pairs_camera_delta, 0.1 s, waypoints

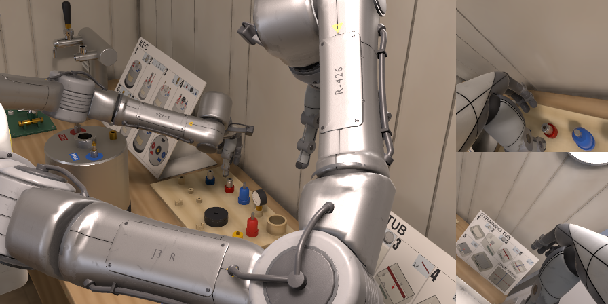R 146 -8 951, -3 88 48, 82 -25 52, 104, tips 9 -10 133, 25 112 135, 7 113 135, -11 113 131. L 6 36 1802, -3 88 47, -25 45 -86, 52, tips 13 -17 134, 25 -85 136, 7 -85 136, -11 -43 71. Base. Camera 980, 3 -88 -48

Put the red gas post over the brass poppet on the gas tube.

R: position x=-1 y=+0 z=+0 rotation rx=+0.1 ry=+0.0 rz=-0.1 | L: position x=+0 y=+12 z=+8 rotation rx=+0.9 ry=-4.4 rz=-2.4 grip=+1 thumb thumb_x=+0 thumb_y=+0 thumb_z=+0 middle middle_x=+0 middle_y=+0 middle_z=+0 ring ring_x=+0 ring_y=+0 ring_z=-1 | base forward=+0 left=+0 turn_left=-0.1
